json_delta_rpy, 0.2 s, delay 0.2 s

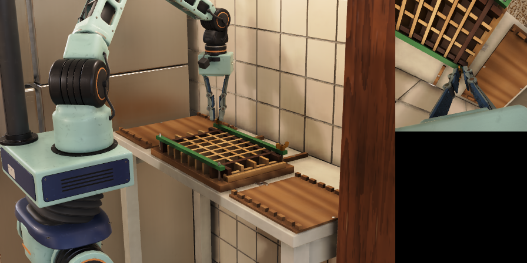R 542 229 89, 0 0 -100, -72 69 0, 14. Base. Camera -465 -1295 590, 50 81 -29, 85 -53 -3

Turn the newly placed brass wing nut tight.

{"arm": {"position": {"x": -0.4, "y": 0.0, "z": 0.4}, "rotation": {"roll": -0.1, "pitch": -0.1, "yaw": 23.6}, "grip": 0.34}}
